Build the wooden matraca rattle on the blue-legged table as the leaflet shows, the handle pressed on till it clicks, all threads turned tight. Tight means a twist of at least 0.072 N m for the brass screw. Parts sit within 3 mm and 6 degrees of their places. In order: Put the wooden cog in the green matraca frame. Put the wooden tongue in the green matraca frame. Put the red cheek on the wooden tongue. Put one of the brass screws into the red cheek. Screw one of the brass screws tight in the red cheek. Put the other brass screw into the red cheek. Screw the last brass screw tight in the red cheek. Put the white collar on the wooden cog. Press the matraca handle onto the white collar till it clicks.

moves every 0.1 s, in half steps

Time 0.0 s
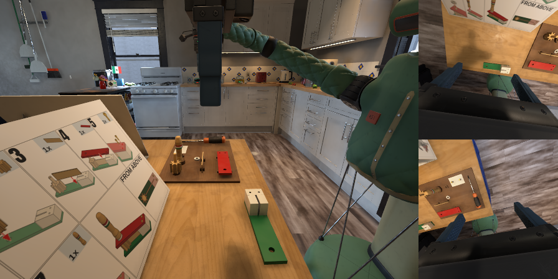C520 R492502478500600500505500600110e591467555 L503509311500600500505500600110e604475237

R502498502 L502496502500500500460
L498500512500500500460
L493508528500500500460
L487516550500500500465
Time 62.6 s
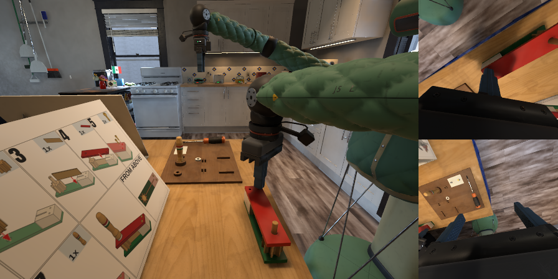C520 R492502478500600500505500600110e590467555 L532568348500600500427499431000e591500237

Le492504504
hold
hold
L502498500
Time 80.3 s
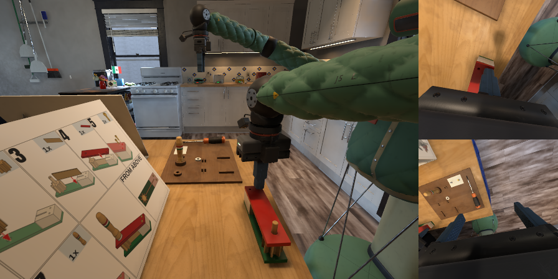C520 R492502478500600500505500600110e591467555 L532569348499600500600501508000e592491239

L502506498500618498500
L502506498498616500500e488514504
L502506498498616500500
L502506498498616500500e490514502
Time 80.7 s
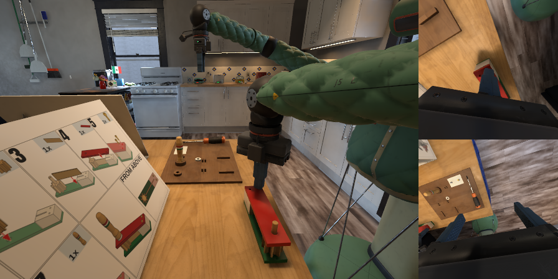C520 R492502478500600500505500600110e590467555 L532569348500600500572500431000e592494238

L502506498500616500500e490512506
L502506498500618500500
L502506498500616500500e490514504
L502506498500614500500
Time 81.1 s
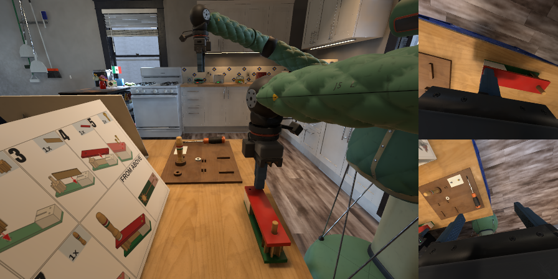C520 R492502478500600500505500600110e590468555 L532569348500600500508500400000e592496238

L502506500500614500500e490516502
L502506500500618500500e490512504
L502506500500594500500
L502506500500552500500
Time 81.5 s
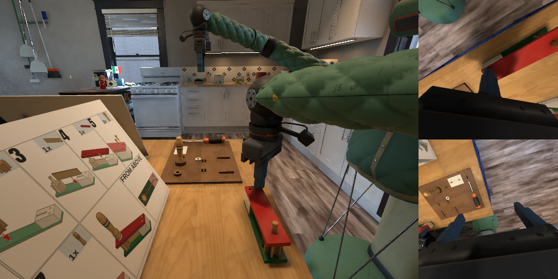C520 R492502478500600500505500600110e590468555 L532569348500600500429500429000e592498237

hold
hold
L502498500
L502492500500494500500
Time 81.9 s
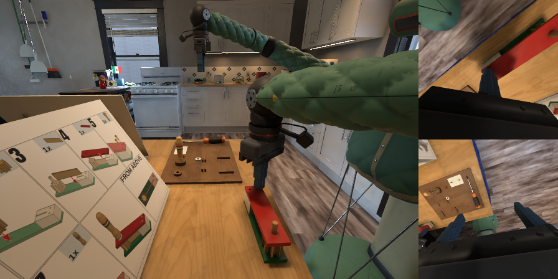C520 R492502478500600500505500600110e590468555 L532569348500600500424500434000e592498237

L502490500500454500500e494492506
L502492500500412502500e492490510
L502494502500392502500e492490508
L502496502500384500500
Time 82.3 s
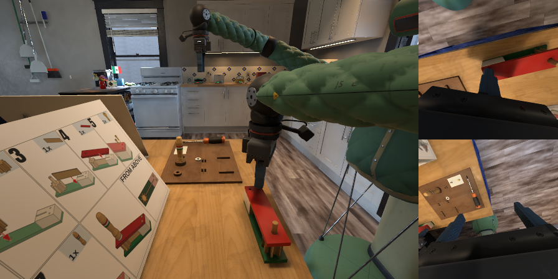C520 R492502478500600500505500600110e591467555 L532568348499600500467500406000e592496237

L502498500500382500500e490490512
L502500500500384500500
L502496500500386500500e492490510
L502496502500382500500
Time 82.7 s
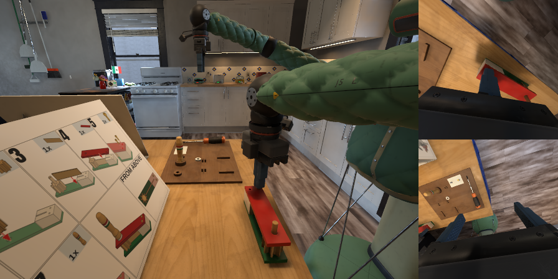C520 R492502478500600500505500600110e591468555 L532568348500600500539500408000e592494238

L502496502500386500500e492488508
L502498500500384500500
L502496500500384500500e492488510
L502498500500386500500
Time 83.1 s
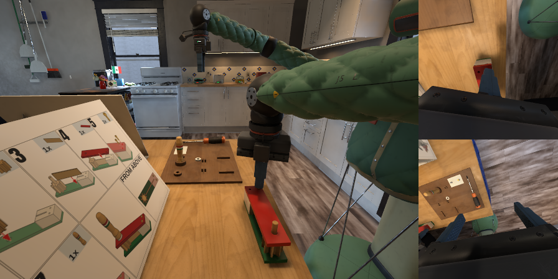C520 R492502478500600500505500600110e591467555 L532568347500600500597500478000e592492238

L502496502500384500500e492486510
L502498502500384500500
L502496502500384500500e492484510
L502498500500386500500
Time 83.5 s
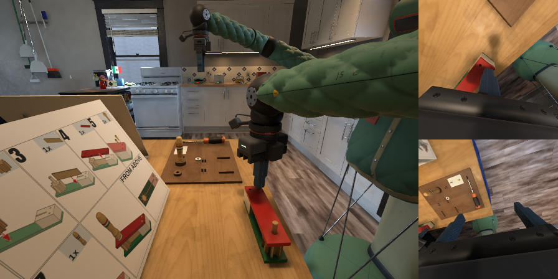C520 R492502478500600500505500600110e591467555 L532568348500600500581500558000e593489239

L502498500500386500500e492486510
L502498500500384500500
L502496502500386500500e492486510
L502496502500386500500
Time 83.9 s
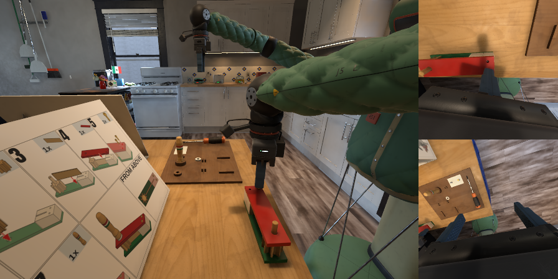C520 R492502478500600500505500600110e591467555 L532568348500600500512500599000e593486240

L502496500500384500500e494484510
L502498500500384500500
L502496500500384502500e494482512
L502498502500382502500
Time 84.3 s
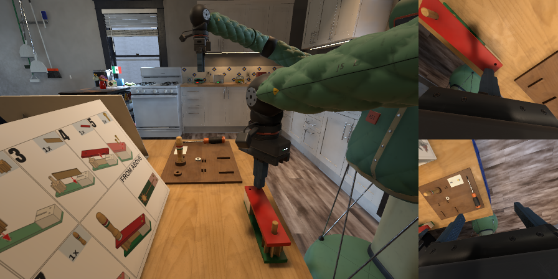C520 R492502478500600500505500600110e591467555 L532568348500600500435500576000e593483241

L502498502500382500500e492482512
L502500500500384500500
L502502500500386500500e492482514
L502504500500418500500
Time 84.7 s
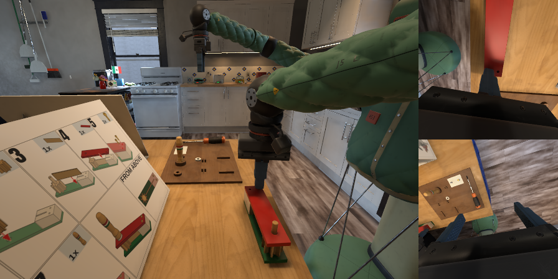C520 R492502478500600500505500600110e591467555 L532569348500600500400500501000e593479242

L502502502500462500500e488510504
L502506500e486528496
L502512500e484532496
L502516500e484526500
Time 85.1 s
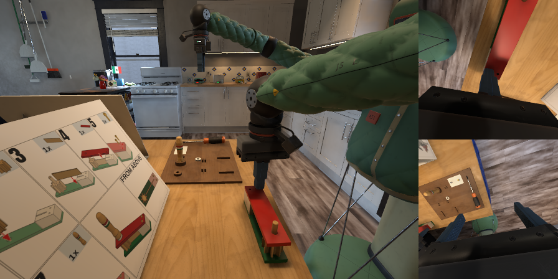C520 R492501478500600500505500600110e591467555 L532569348500600500401500484000e593482242

L502522500500502500500e484518504
L502524500
hold
hold
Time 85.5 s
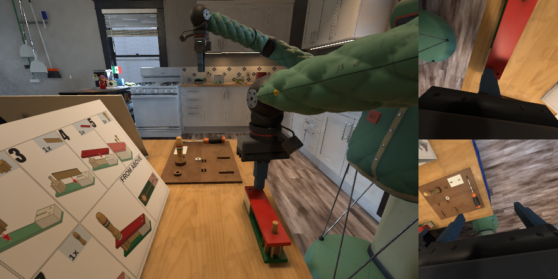C520 R492502478500600500505500600110e590467555 L532569348499600500401499485000e593482241

hold
L502524498500548500500
L502524498500594500500e488524500
L502524498500616498500e486524502
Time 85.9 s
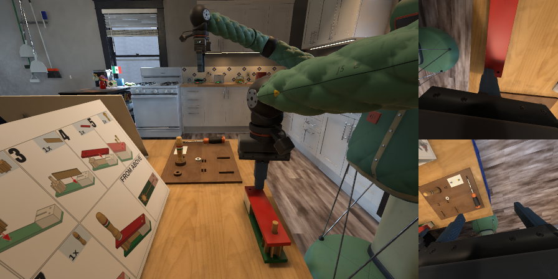C520 R492502478500600500505500600110e590468555 L532569348499600500400499506000e593484241

L502524500500618498500e486524500
L502524500500620500500e486526500
L502524500500616500500e486524502
L502524500500618498500e484524504
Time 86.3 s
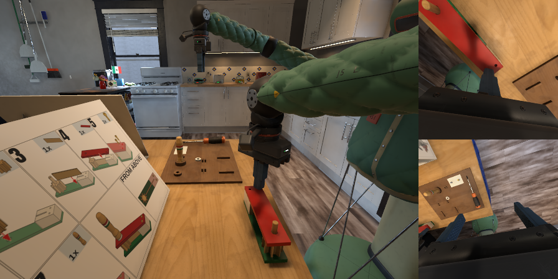C520 R492502478500600500505500600110e590468555 L532569348499600500445500584000e592487240

L502524500500620498500e486524502
L502524500500618500500e486524502
L502524500500616500500e488524498
L502524498500618500500e488522502
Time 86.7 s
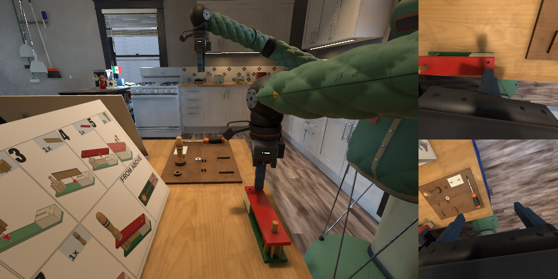C520 R492502478500600500505500600110e590468555 L532569348499600500526500597000e592490239

L502524500500620500500e488522502
L502524500500616500500e488522502
L502524500500618498500e486522502
L502524498498618500500e486522504
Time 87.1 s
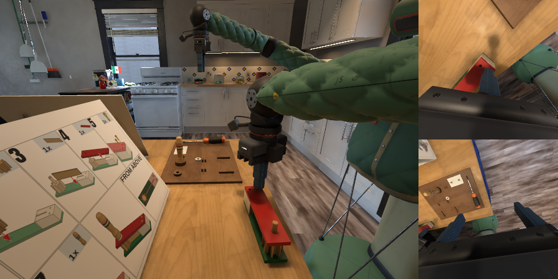C520 R492502478500600500505500600110e590468555 L532569348500600500589500545000e592492239

L502524498500618500500e488522502
L502524498500620500500e488522504
L502524498500618500500e488520504
L502524498500618500500e488522504
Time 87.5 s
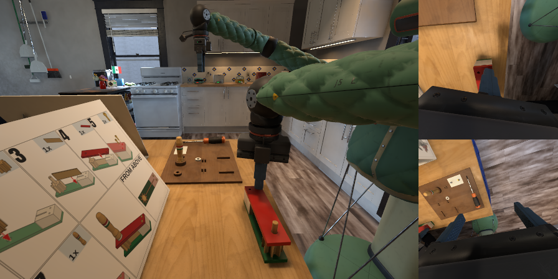C520 R492502478500600500505500600110e590468555 L532569348500600500593501463000e592494238

L502524498500618500500e488520504
L502498500500462500500e494498504
hold
hold
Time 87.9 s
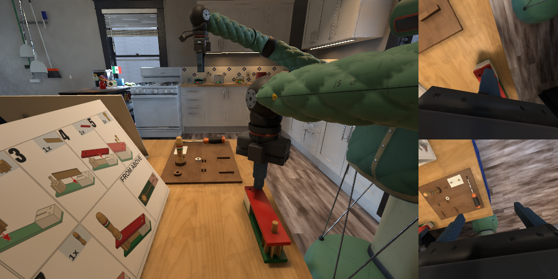C520 R492502478500600500505500600110e590468555 L532569348500600500588500452000e592494238

hold
hold
L500480504500498500500
L494462512500492500520
